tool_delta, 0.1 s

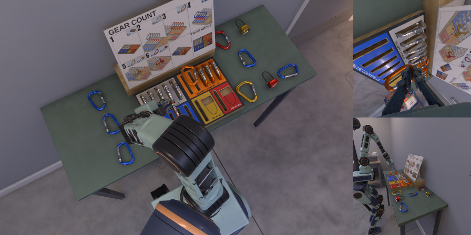R -41 1016 398, 35 72 59, -43 -44 79, 8. Base. Camera 1143, 0 95 32, 100 0 0

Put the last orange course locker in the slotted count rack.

R532480483502500499492 B500500500
